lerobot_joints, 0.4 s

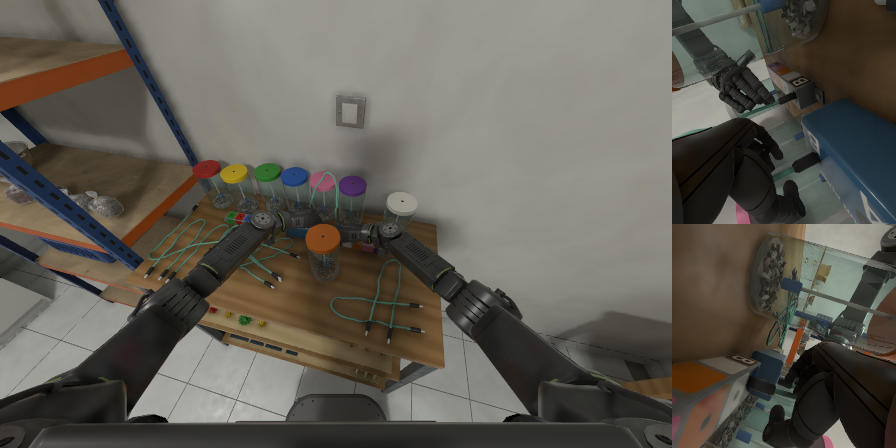R joints 41 16 -52 53 121 -36 -161, 638 -9 70, 81 39 -44, -40 91 6, 16, tips 14 19 90, 14 59 91, 5 36 62, -8 35 54, -18 32 50. L joints 42 21 -47 56 111 -32 -153, 683 89 96, 89 -20 -41, 24 97 3, 16, tips 14 -19 90, 14 -60 91, 5 -37 62, -8 -34 54, -18 -33 48. Torso joints 856. Base. Head 0 49. Camera 134 0 673, 66 0 -75, 0 -100 0
{"right_j1.pos": 40.9, "right_j2.pos": 15.9, "right_j3.pos": -52.2, "right_j4.pos": 52.7, "right_j5.pos": 121.0, "right_j6.pos": -36.2, "right_j7.pos": -161.1, "right_grip.pos": 20, "right_thumb_x.pos": 13.8, "right_thumb_y.pos": 19.1, "right_thumb_z.pos": 90.5, "right_index_x.pos": 14.2, "right_index_y.pos": 59.2, "right_index_z.pos": 91.3, "right_middle_x.pos": 5.4, "right_middle_y.pos": 36.4, "right_middle_z.pos": 62.3, "right_ring_x.pos": -8.3, "right_ring_y.pos": 34.6, "right_ring_z.pos": 54.3, "right_little_x.pos": -18.1, "right_little_y.pos": 32.5, "right_little_z.pos": 49.9, "left_j1.pos": 41.6, "left_j2.pos": 21.1, "left_j3.pos": -46.7, "left_j4.pos": 55.6, "left_j5.pos": 110.9, "left_j6.pos": -31.8, "left_j7.pos": -153.2, "left_grip.pos": 20, "left_thumb_x.pos": 14.0, "left_thumb_y.pos": -19.5, "left_thumb_z.pos": 90.3, "left_index_x.pos": 13.9, "left_index_y.pos": -59.6, "left_index_z.pos": 91.4, "left_middle_x.pos": 5.1, "left_middle_y.pos": -36.6, "left_middle_z.pos": 62.2, "left_ring_x.pos": -8.3, "left_ring_y.pos": -34.0, "left_ring_z.pos": 54.3, "left_little_x.pos": -18.4, "left_little_y.pos": -33.5, "left_little_z.pos": 48.4, "t1.pos": 855.6, "forward.pos": 0.0, "left.pos": 0.0, "turn_left.pos": 0.0, "pan.pos": -0.1, "tilt.pos": 48.6}

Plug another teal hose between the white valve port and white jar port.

{"right_j1.pos": 33.4, "right_j2.pos": 29.1, "right_j3.pos": -51.5, "right_j4.pos": 70.5, "right_j5.pos": 120.0, "right_j6.pos": -34.0, "right_j7.pos": -155.9, "right_grip.pos": 20, "right_thumb_x.pos": 13.9, "right_thumb_y.pos": 18.8, "right_thumb_z.pos": 90.5, "right_index_x.pos": 13.9, "right_index_y.pos": 59.7, "right_index_z.pos": 91.2, "right_middle_x.pos": 5.4, "right_middle_y.pos": 36.7, "right_middle_z.pos": 62.0, "right_ring_x.pos": -8.3, "right_ring_y.pos": 34.1, "right_ring_z.pos": 54.8, "right_little_x.pos": -17.5, "right_little_y.pos": 32.9, "right_little_z.pos": 49.5, "left_j1.pos": 36.7, "left_j2.pos": 34.6, "left_j3.pos": -50.7, "left_j4.pos": 75.0, "left_j5.pos": 107.8, "left_j6.pos": -28.8, "left_j7.pos": -134.6, "left_grip.pos": 20, "left_thumb_x.pos": 13.8, "left_thumb_y.pos": -19.2, "left_thumb_z.pos": 90.3, "left_index_x.pos": 13.8, "left_index_y.pos": -59.5, "left_index_z.pos": 91.4, "left_middle_x.pos": 5.1, "left_middle_y.pos": -37.0, "left_middle_z.pos": 61.7, "left_ring_x.pos": -8.3, "left_ring_y.pos": -34.0, "left_ring_z.pos": 55.8, "left_little_x.pos": -17.4, "left_little_y.pos": -32.5, "left_little_z.pos": 49.9, "t1.pos": 855.5, "forward.pos": 0.0, "left.pos": 0.1, "turn_left.pos": 0.0, "pan.pos": 0.1, "tilt.pos": 48.6}
